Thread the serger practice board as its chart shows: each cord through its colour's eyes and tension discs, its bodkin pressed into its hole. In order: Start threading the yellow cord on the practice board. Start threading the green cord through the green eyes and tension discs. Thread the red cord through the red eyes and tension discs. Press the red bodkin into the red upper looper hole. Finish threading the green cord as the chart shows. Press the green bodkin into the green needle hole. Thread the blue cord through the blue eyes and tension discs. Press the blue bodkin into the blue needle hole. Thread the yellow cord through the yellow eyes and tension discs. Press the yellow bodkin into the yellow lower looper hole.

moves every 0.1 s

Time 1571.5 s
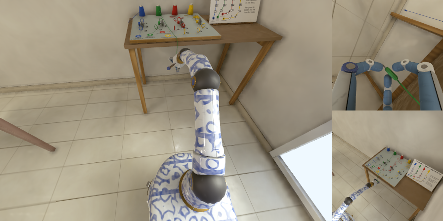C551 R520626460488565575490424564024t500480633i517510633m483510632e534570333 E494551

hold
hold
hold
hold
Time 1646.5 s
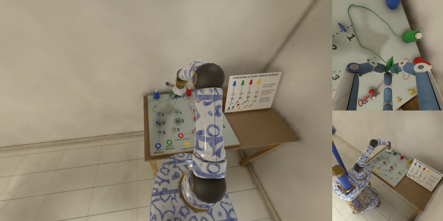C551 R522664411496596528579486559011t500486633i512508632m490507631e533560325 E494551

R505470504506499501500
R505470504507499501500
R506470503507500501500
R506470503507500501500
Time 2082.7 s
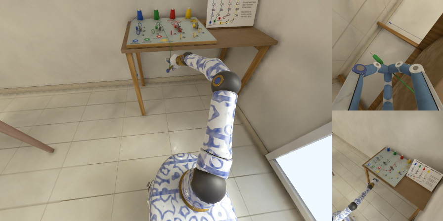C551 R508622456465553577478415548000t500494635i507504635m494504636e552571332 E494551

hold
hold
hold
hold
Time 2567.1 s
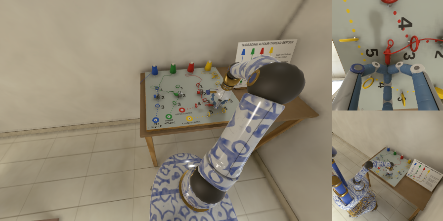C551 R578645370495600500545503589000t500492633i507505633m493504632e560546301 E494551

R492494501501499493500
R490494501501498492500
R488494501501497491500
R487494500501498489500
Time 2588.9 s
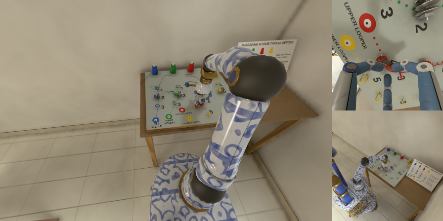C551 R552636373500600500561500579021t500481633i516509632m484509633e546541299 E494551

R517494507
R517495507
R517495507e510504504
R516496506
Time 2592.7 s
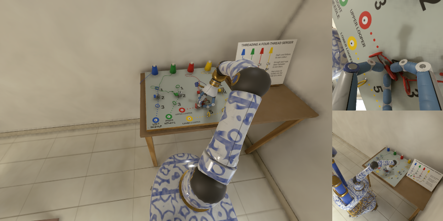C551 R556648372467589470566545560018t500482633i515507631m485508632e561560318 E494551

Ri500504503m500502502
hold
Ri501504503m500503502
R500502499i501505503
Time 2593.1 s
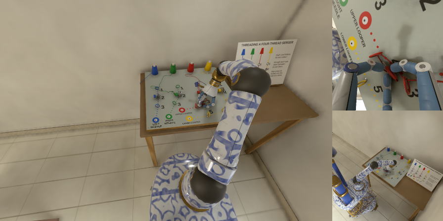C551 R556648372467589470566545560018t500482633i515507632m485508632e561559318 E494551

R500500499t500501500i500504503
Ri496499501m504499500
Rt500501499i499500500m501499499
Rt500502498i498499498m503498498
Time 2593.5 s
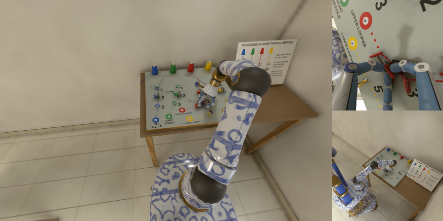C551 R556648372467589470566545560015t500483633i513507632m487508633e561559318 E494551

Rt500503499i498500499
R500500500m502499499
hold
Ri499500500
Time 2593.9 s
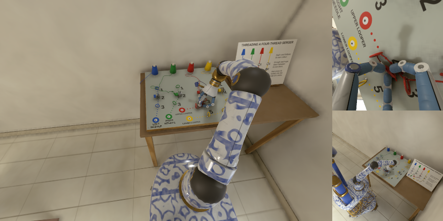C551 R556648372467589470566545560012t500486632i512506632m488507631e561559318 E494551

hold
hold
R501498499
R501496498
R502494498t500501500m502499500
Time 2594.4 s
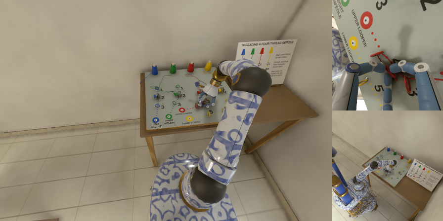C551 R557647372467589470566545560012t500486632i512506632m488507631e561559318 E494551

R502494499
R501496499
R500498499i498500499
hold
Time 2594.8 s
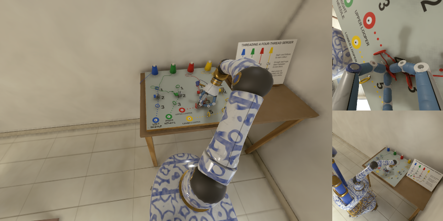C551 R557645371467589470566545560011t500487632i512506632m488507632e561558317 E494551

hold
R500499500
R501498499
R501498499
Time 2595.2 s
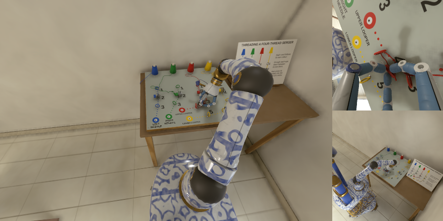C551 R557645371467589470566545560011t500487632i512507632m488507632e561558317 E494551

hold
hold
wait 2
R501497499
R502494498
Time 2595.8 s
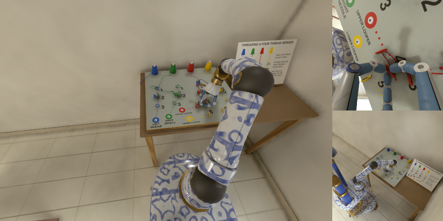C551 R558644371467589470566545560011t500487632i512507632m488507632e561558316 E494551

R502492497
R502491496
R501490494
R500490492
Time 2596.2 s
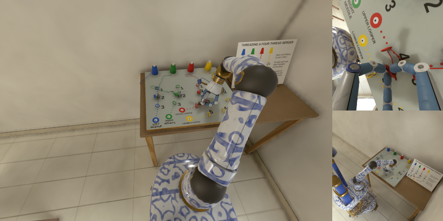C551 R558640368467589470566545560011t500487632i512507632m488507632e561556314 E494551

R497491490500501500500
R495493489500503500500
R492494490500506500500
R490496490500507500500
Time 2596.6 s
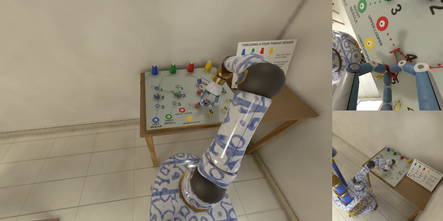C551 R555637364465589472570545556011t500487632i512507632m488507632e559551309 E494551

R489498490500507499500
R488499491500508500500
R488499492500509500500
R488499493500509500500
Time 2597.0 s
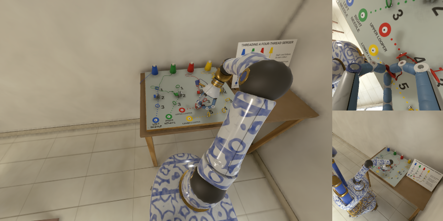C551 R550637360463590477577544547011t500487632i512507632m488507632e556546304 E494551

R486500495500509500500
R486500497500510500500
R486501498500511500500
R486501499500511501500
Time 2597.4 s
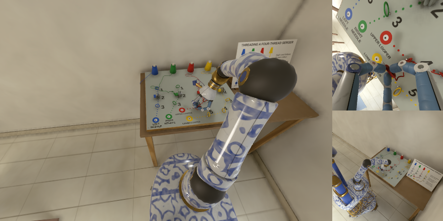C551 R544637359460590483583544534011t500487632i512507632m488507632e553543300 E494551

R486502500500510501500
R487504501500510501500
R487505503500509501500
R488507505500508501500
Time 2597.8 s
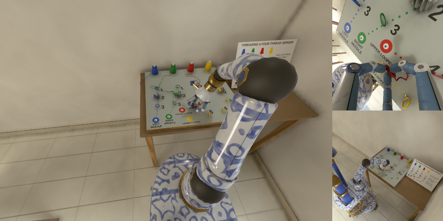C551 R538639360457589489587545522011t500487632i512507632m488507632e551542299 E494551

R490508505500507501500
R491508505500505501500
R492508504500503500500
R493507504500501500500
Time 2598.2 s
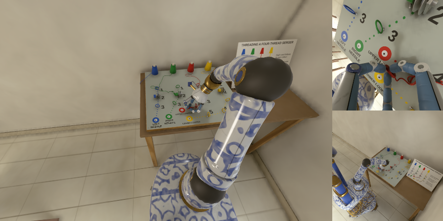C551 R534643362455589491588545516011t500487632i512507632m488507632e550543300 E494551

R495505504
R496504503
hold
hold
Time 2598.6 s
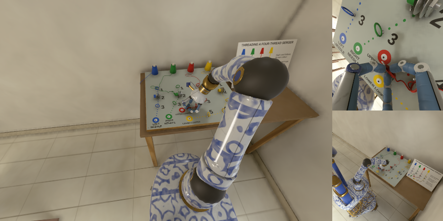C551 R532644363455589491587546516011t500487632i512507632m488507632e550544302 E494551

R500500500
hold
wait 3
R500501500
R500502500
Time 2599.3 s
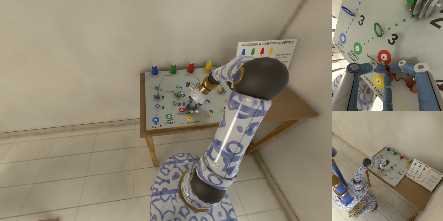C551 R532645364455589492587546516011t500487632i512507632m488507632e550544302 E494551

R500503500
R500503500
R501503500
R501503500
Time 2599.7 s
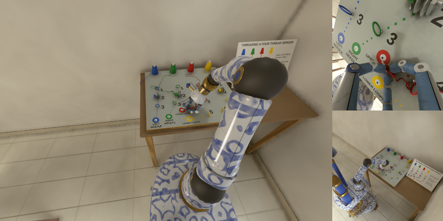C551 R532646364455589491587546516011t500487632i512507632m488507632e551544303 E494551

R500503500
R500503500
R500503500
R500502500
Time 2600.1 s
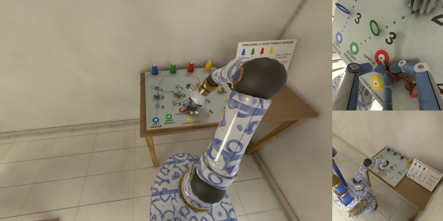C551 R533647364455589492587546516011t500487632i512507632m488507632e551545303 E494551

hold
hold
R500500500
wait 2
R500501500
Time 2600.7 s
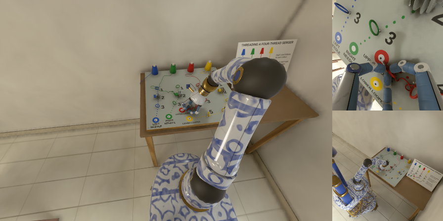C551 R533648364455589492587546516011t500487632i512507632m488507632e551545303 E494551

hold
hold
hold
hold
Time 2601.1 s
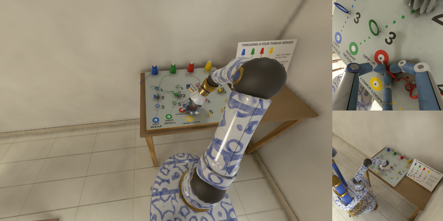C551 R533648364455589492587546516011t500487632i512507632m488507632e551545304 E494551

hold
hold
hold
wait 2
Ri499500500m501500500
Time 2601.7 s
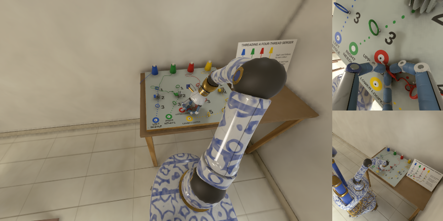C551 R533648364455589492587546516011t500487632i512507632m488507632e551545304 E494551

Ri499500500m501500500
Rt500499500i501500500m499500500
hold
hold
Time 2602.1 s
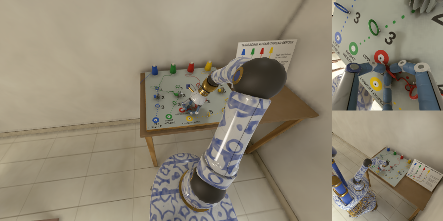C551 R533648364455589492587546516013t500486632i513507632m487507632e551545304 E494551

hold
hold
hold
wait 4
Rt500498500i501501500m499501500
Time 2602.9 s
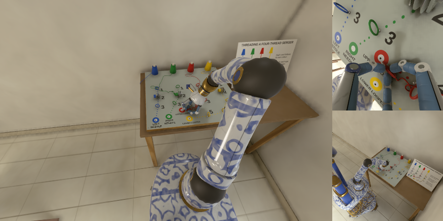C551 R532648364455589492587546516013t500486632i513507632m487507632e551545304 E494551

hold
hold
Rm499501500
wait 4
Rt500498500i501501500m498502500
hold
Rt500499500m497502500
hold
Rm498501501
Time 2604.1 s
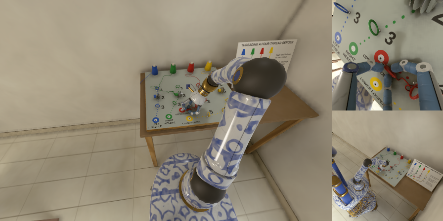C551 R533648364455589492588546516020t500482632i515508632m484509632e551545304 E494551

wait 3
R500497500
R500494500m499501502
R500493499t500499500i501500500m500500501
R500493500i501501500m501500500
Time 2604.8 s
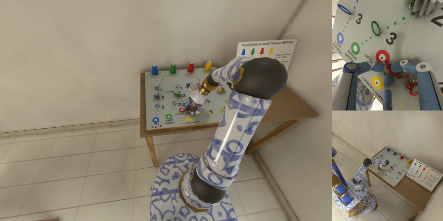C551 R533646363455589492588546516020t500482632i515508632m483510633e551544303 E494551

hold
Ri501501501
hold
hold
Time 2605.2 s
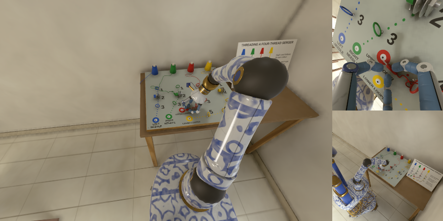C551 R533645364455589492587546516021t500481632i516509633m484510633e550544302 E494551

R502495502
R505490504500500499500
R509491507
R510494508500500499500
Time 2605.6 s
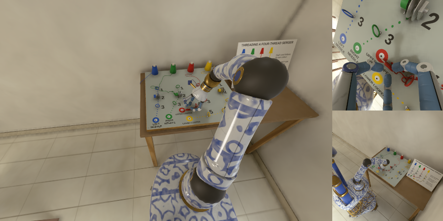C551 R535642366456589492588545516021t500481632i516509633m484510633e551544302 E494551

R507497506
hold
hold
hold
R496502497501505500500
